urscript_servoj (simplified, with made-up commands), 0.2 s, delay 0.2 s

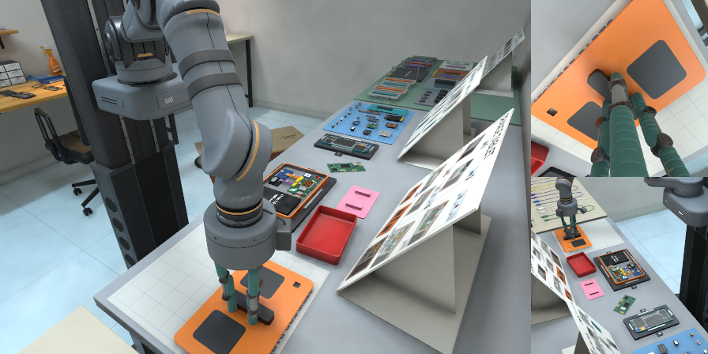R joints 39 -14 62 82 -11 42 -35, 576 -277 26, -1 0 -100, 0 -100 0, 33. Torso joints 861. Base. Camera 800 -538 488, -48 71 -52, 83 55 -2
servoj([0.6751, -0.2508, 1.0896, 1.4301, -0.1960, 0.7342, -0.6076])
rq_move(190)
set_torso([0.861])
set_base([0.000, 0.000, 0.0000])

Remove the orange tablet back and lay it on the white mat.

servoj([0.6728, -0.2520, 1.1016, 1.4318, -0.1921, 0.7128, -0.5966])
rq_move(255)
